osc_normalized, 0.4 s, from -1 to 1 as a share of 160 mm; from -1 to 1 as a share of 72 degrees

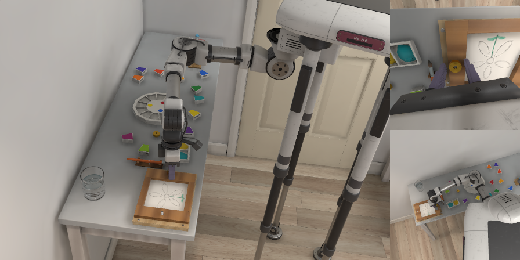R 429 485 46, 0 0 -100, -53 85 0, 41. Base. Camera -74 1442 1099, 32 -71 -63, -89 -44 5

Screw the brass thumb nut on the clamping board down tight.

[0.000, 0.001, -0.003, 0.001, 0.000, 0.642, 0.98, 0.000, 0.000, 0.000]
